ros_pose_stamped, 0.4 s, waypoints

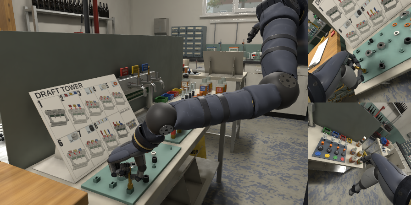R 420 -379 1226, 0 0 -100, 100 0 0, 96, tips 15 -12 123, 21 106 124, 4 106 125, -13 107 122, -28 104 102. L 180 753 868, 0 0 -100, -92 -39 0, 0, tips 18 -35 106, 19 -55 108, 7 -43 67, -10 -40 59, -21 -40 54. Base. Camera -282 1059 1233, 73 -63 -26, -65 -76 0
right_pose: {position: {x: 0.4195, y: -0.3791, z: 1.2262}, orientation: {x: -0.707, y: -0.707, z: 0.000, w: 0.000}}
right_gripper: {position: 0.0960}
right_thumb: {thumb_x: 0.0150, thumb_y: -0.0120, thumb_z: 0.1231}
right_index: {index_x: 0.0211, index_y: 0.1056, index_z: 0.1242}
right_middle: {middle_x: 0.0040, middle_y: 0.1063, middle_z: 0.1253}
right_ring: {ring_x: -0.0125, ring_y: 0.1067, ring_z: 0.1216}
right_little: {little_x: -0.0281, little_y: 0.1044, little_z: 0.1022}
left_pose: {position: {x: 0.1803, y: 0.7534, z: 0.8684}, orientation: {x: 0.834, y: -0.552, z: -0.001, w: 0.001}}
left_gripper: {position: 0.0000}
left_thumb: {thumb_x: 0.0175, thumb_y: -0.0350, thumb_z: 0.1060}
left_index: {index_x: 0.0193, index_y: -0.0546, index_z: 0.1082}
left_middle: {middle_x: 0.0067, middle_y: -0.0434, middle_z: 0.0672}
left_ring: {ring_x: -0.0096, ring_y: -0.0400, ring_z: 0.0594}
left_little: {little_x: -0.0212, little_y: -0.0396, little_z: 0.0538}
base: {forward: 0.0000, left: 0.0000, turn_left: 0.000}

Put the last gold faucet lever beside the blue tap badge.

right_pose: {position: {x: 0.4196, y: -0.3794, z: 1.2261}, orientation: {x: -0.707, y: -0.707, z: 0.000, w: 0.000}}
left_pose: {position: {x: 0.1806, y: 0.7536, z: 0.8857}, orientation: {x: 0.834, y: -0.552, z: -0.001, w: 0.001}}
left_gripper: {position: 0.0006}
left_thumb: {thumb_x: 0.0178, thumb_y: -0.0389, thumb_z: 0.1041}
left_index: {index_x: 0.0198, index_y: -0.0510, index_z: 0.1065}
left_middle: {middle_x: 0.0067, middle_y: -0.0444, middle_z: 0.0645}
left_ring: {ring_x: -0.0106, ring_y: -0.0418, ring_z: 0.0575}
left_little: {little_x: -0.0214, little_y: -0.0411, little_z: 0.0522}
base: {forward: 0.0000, left: 0.0001, turn_left: 0.000}
